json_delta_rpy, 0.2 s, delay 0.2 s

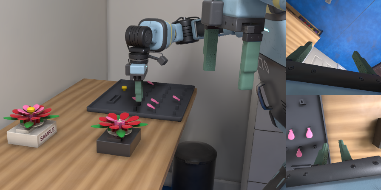R 449 -259 90, -2 1 -100, 14 99 1, 30. L 321 345 331, 1 0 -100, -25 97 0, 110. Base. Camera 475 902 470, -3 -95 -31, -100 3 2

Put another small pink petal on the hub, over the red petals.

{"right": {"position": {"x": -10.3, "y": -21.7, "z": -10.0}, "rotation": {"roll": 0.2, "pitch": 0.3, "yaw": -2.7}}}
